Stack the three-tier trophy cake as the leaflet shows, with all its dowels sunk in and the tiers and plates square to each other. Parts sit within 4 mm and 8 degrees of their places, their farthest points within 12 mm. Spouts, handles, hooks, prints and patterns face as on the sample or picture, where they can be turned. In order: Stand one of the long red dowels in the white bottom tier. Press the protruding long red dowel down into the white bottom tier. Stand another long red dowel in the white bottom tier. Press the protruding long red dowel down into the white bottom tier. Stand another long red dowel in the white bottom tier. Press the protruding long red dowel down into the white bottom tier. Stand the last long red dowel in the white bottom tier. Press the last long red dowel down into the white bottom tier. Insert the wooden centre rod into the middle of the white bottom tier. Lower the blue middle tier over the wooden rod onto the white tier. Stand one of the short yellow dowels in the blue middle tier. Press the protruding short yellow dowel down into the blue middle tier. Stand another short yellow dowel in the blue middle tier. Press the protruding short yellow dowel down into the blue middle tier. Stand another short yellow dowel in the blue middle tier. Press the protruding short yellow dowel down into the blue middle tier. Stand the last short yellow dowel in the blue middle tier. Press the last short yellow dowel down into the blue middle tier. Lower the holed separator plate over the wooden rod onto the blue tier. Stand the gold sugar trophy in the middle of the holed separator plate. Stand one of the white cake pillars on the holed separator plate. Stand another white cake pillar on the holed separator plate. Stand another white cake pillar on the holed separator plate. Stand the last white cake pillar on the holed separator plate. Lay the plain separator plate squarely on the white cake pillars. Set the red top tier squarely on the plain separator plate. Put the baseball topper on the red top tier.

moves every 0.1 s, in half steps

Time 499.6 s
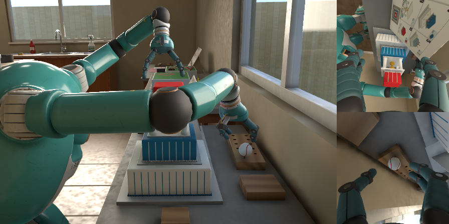C514 R558583488533585542421500561072t500455645i512544647m488544646e500538400 L495537535504591458600499506126t500573646i512428647m488428647e440517603

R522534535504506497500
R513522521503504499500
R508510511501502498500
hold
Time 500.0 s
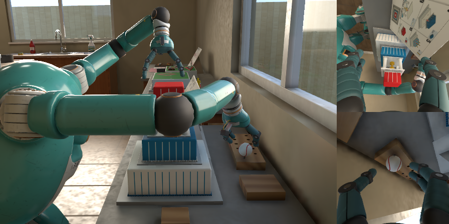C514 R562589494535584542423500564072t500455645i512544647m488544646e501541406 L495537535504591458600499506126t500573646i512428647m488428647e440517603

hold
hold
R503510506t500505500i500496500m500496500
R508524514i500495500m500495500
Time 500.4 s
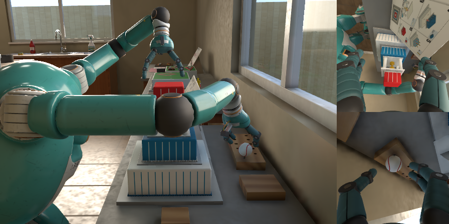C514 R562590494535584542423500564069t500457645i512542647m488543646e501542406 L495537535504591458600499506126t500573646i512428647m488428647e440517603

R511534517t500505500i500495500m500495500
R514532517t500505500i500495500m500495500
R512528516t500505500i500495500m500495500
R508524511t500505500i500495500m500495500
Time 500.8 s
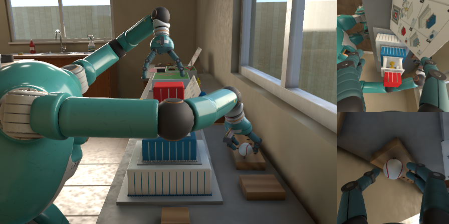C514 R565597498535584542423500564057t500462645i512537647m488537646e502546411 L495537535504591458600499506126t500573646i512428647m488428647e440517603

R503514506t500505500i500495500m500495500
Rt500505500i500495500m500495500
Rt500505500i500495500m500495500
Rt500505500i500495500m500495500
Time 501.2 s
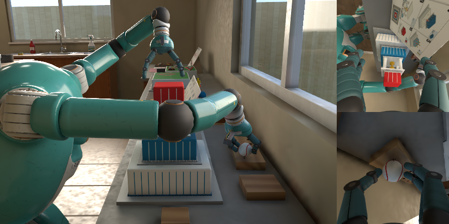C514 R565598498535584542423500564046t500468645i512531647m488532646e502547413 L495537535504591458600499506126t500573646i512428647m488428647e440517603

Rt500505500i500495500m500495500
Rt500505500i500495500m500495500
Rt500502500i500499500m500499500
Rt500506498i500496499m500496499
Rt500510497i500493498m500493498
R502498501t500511497i500491498m500492498
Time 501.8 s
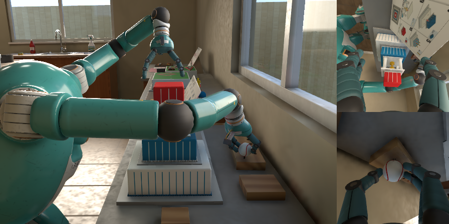C514 R565598498535584542423500564041t500471645i512529647m488529647e502547412 L495537535504591458600499506126t500573646i512428647m488428647e440517603

R502486501t500511497i500491498m500491498e500486500
R500470500 Le498494499
R501456498 L500500500
R498444499
